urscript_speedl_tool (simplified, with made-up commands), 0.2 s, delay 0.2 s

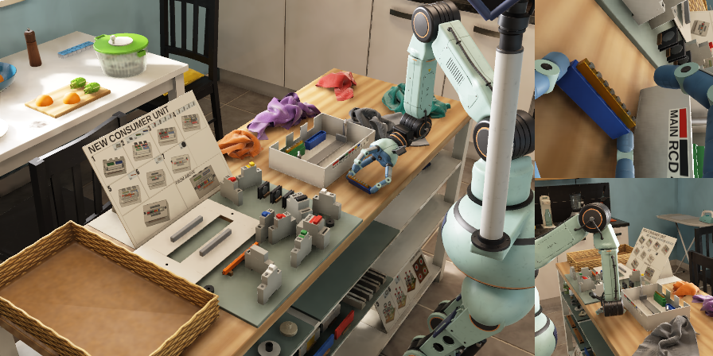R 272 1025 1600, -73 39 -56, -69 -41 60, 85, tips 0 -58 146, 32 19 145, -48 30 147. Base. Camera 1074, 0 54 84, 100 0 0

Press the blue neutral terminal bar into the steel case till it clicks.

speedl(in_tool([-0.006, -0.004, -0.012, -0.14, 0.28, -0.02]), a=5)
rq_move(129)
set_thumb([0.000, 0.000, 0.000])
set_index([0.000, 0.000, 0.000])
set_middle([0.000, 0.000, 0.000])
set_base([0.000, 0.000, 0.00])
